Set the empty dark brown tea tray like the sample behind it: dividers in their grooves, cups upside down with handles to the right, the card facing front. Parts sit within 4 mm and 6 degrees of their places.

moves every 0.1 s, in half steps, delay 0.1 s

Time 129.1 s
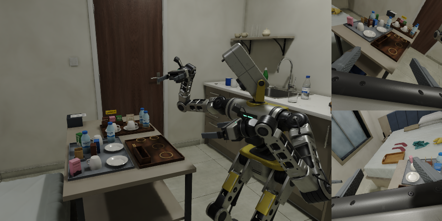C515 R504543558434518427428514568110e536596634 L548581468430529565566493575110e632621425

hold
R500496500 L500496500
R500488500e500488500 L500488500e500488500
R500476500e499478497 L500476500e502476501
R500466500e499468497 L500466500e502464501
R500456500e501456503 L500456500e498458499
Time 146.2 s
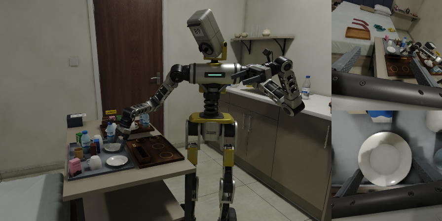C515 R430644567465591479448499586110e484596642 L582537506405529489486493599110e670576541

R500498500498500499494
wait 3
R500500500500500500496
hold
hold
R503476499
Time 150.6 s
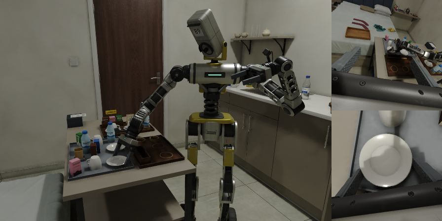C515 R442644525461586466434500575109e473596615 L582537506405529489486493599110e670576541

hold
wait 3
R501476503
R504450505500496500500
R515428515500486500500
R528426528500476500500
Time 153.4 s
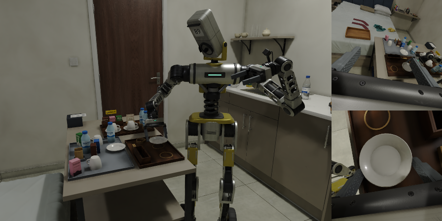C515 R491639575519586452407500464108e503580670 L582537506405529489486492599110e670576541

R500500500
hold
hold
hold
R497510501e507510495
R496520500e515518492
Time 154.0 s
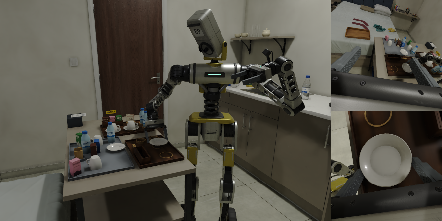C515 R491640575519586452407500463108e504581669 L582537506405529489486493599110e670576541

R497524501e520520492
R499520502e520516492
Re512510495
R502504501
hold
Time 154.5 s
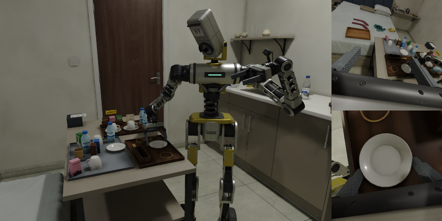C515 R490644576519586452407500463108e507584668 L582537506405529489486493599110e670576541

hold
R500502500500500500510
hold
hold
R500502500502500501500
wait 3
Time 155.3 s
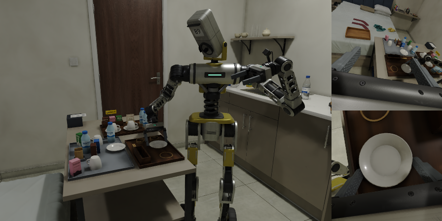C515 R490644576519586452407500463110e507585668 L582537506405529489486493599110e670576541

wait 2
R492484519e523496508
R484466539500502500500e548496512
R476442537500508500500e557506503
R464426524500514500500e550524486
R445428518500524500500e526528480
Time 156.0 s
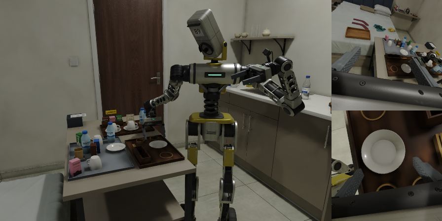C515 R485632582516586451405500468110e518586668 L582537506405529489486493599110e670576541

R430440517500532500494e496516486
R421450517500536500500e478504495
R416456517500536500484e469502495
R416458517500536500500
R416460517500536500489
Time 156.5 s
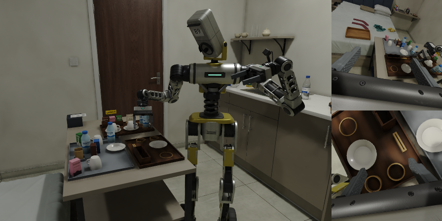C515 R464618587500586448400500500092e513588666 L582537506405529489486493599110e670576541

R417462519500536500500
R417462519500536500491
R417464519499536502500
R417466519499536502500
R417466519500536500500
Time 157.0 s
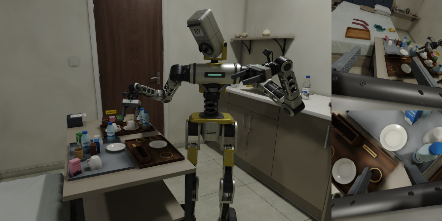C515 R441608592483586451406500533072e501587664 L582537506405529489486493599110e670576541

R417468519502536501500
R416478521502536501500
R421494521500534500500
R440518515499526502500
R463538510501516503500e501516485
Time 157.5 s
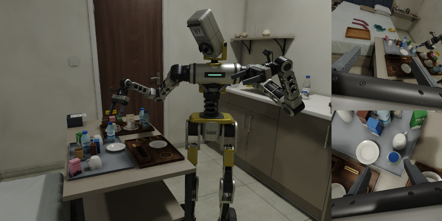C515 R422604597470586458419501559072e492585661 L582537506405529489486493599110e670576541

R484530505
hold
R500502500500500500500
hold
R500504500
R497524496
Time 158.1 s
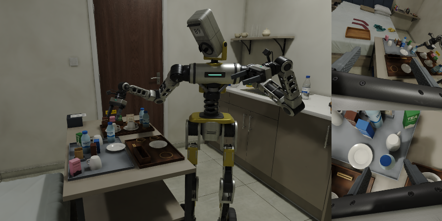C515 R418609598468586460422500563072e492587659 L582537506405529489486493599110e670576541

R496546491
R493558487
R493562487
R492558489
R490552488
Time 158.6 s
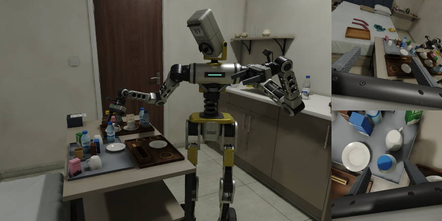C515 R417623595468586460422500563072e494591656 L582537506405529489486493599110e670576541

R490544488
R490534488
R495518493
hold
R500500500
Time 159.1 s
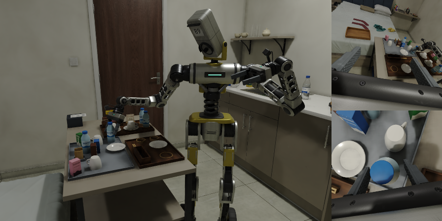C515 R415631593468586460422500563072e493593653 L582537506405529489486493599110e670576541

R500500500500500500472
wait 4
R500500500500500500497
R500500500500500500497
R500500500500500500497
R500500500500500500497
R500496500500500500497
R504476500500498500497
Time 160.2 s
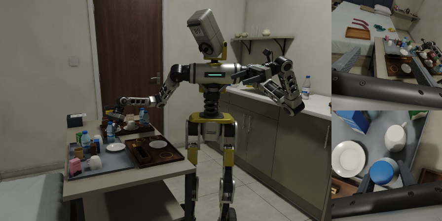C515 R415631593468586460422500563047e493593653 L582537506405529489486493599110e670576541

R515452501500494500500
R542440502500484500500
R571442504500474500500e531488532
R595458505500468500500
R607476507500466500500
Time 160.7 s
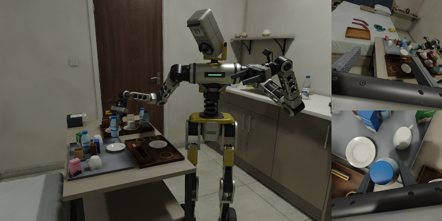C515 R423620593472586457416500554047e495590658 L582537506405529489486493599110e670576541

R612486507500464500500
R611490509500462500500e573500521
R610494511500460500500e577510509
R608496510498462499500e575502508
R604498512501462498500e577504500
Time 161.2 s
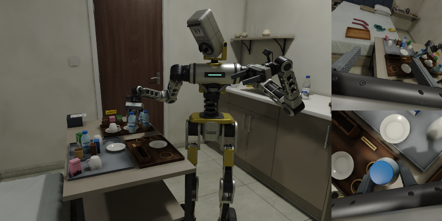C515 R455616596490586450402499519047e518589666 L582537506405529489486493599110e670577541

R602502513501462498500e576500497
R596516508498468499500e578494498
R585532502498476499500e578488498
R566538495500486500500e560480502
R547536493501492498500e539478507
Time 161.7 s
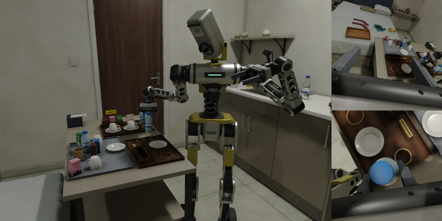C515 R479619598503586448400500493047e535588666 L582537506405529489486493599110e670576541

R524522497e519484508
R509508500e507492504
R502500501500500500500e501498503
hold
R498500499
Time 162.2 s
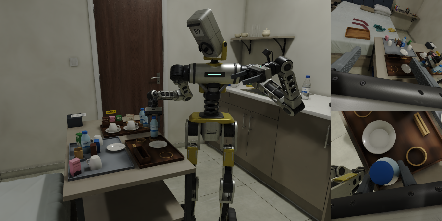C515 R485624597506586449401500489047e541584667 L582537506405529489486493599110e670576541

R498508499e496498503
R497518496e495496504
R499520497e496498503
R500518500e501502498
R499516502
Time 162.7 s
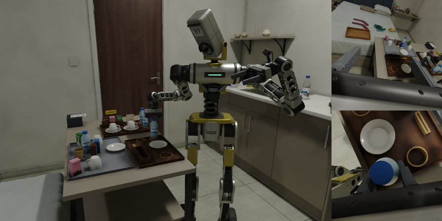C515 R485628596506586449401500489047e540584667 L582537506405529489486493599110e670577541

R500514500
R500508500
R500502500
hold
hold
R500502500500500500517
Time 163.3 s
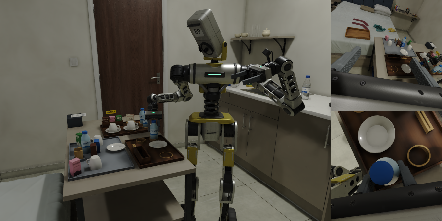C515 R485631596506586449401500489047e541585666 L582537506405529489486493599110e670576541

hold
hold
hold
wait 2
R498474512
R496448525e500476518
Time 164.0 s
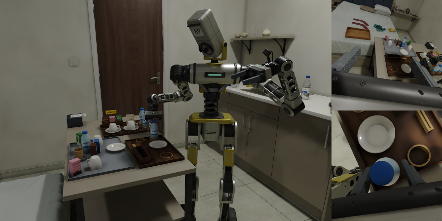C515 R485631596506586449401500489064e541585666 L582537506405529489486493599110e670576541

R490426524e493494505
R479412518e476518494
R477428513e467516498
R488466505
R497492501
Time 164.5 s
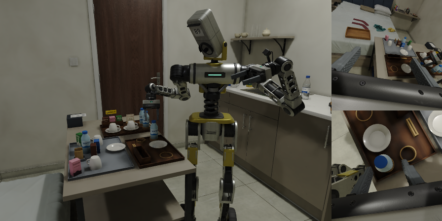C515 R480612602505586449401500489064e536584668 L582537506405529489486493599110e670576541

hold
hold
hold
R470494500500510500496e479514493
R442484499500522500500e453534482
R428470495498526499500e433528485
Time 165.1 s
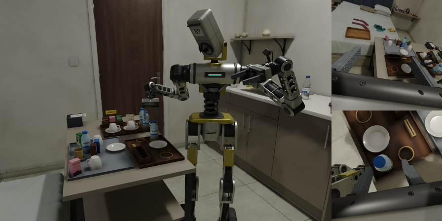C515 R476610602503586449400500494060e531588666 L583537506405529489486493599110e670576541

R425456492498526499500e420510496
R422452477500526500500e407502496
R417456460499528502500e398502487
R412472449497532501500
R410488443497532501500
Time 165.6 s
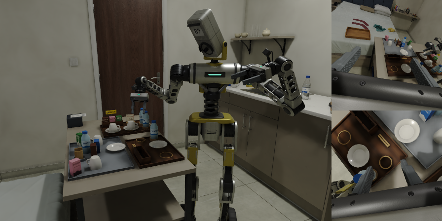C515 R455599596490585449402500520060e506589663 L582537506405529489486493599110e670576541

R408496442496532503500
R407496441496534503500
R407498441497534501500e421486465
R407502444497532501500
R407504444498532504500
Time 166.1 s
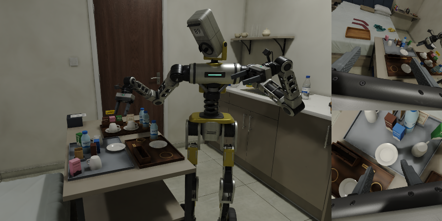C515 R430598580475584452413501549060e483587653 L582537506405529489486493599110e670576541

R407504444498534504500
R407506446498534504500
R408510447498532504500
R412520449499530502500
R416532453499528502500
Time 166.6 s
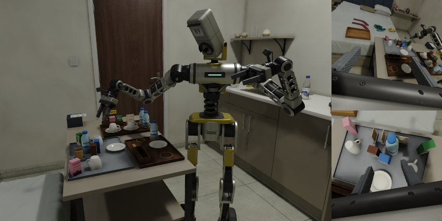C515 R405600565459583461431500573060e467581637 L582537506405529489486493599110e670576541

R439546465499520502500
R464550479499510502500
R484536492499504502500
hold
hold
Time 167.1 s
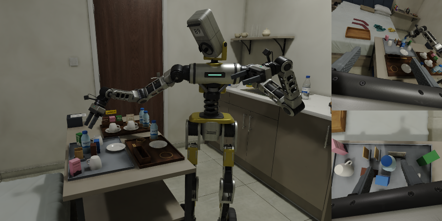C515 R393609558454582466441500581060e463580631 L582537506405529489486493599110e670576541

hold
hold
hold
R497524496
R492550494
R489562492
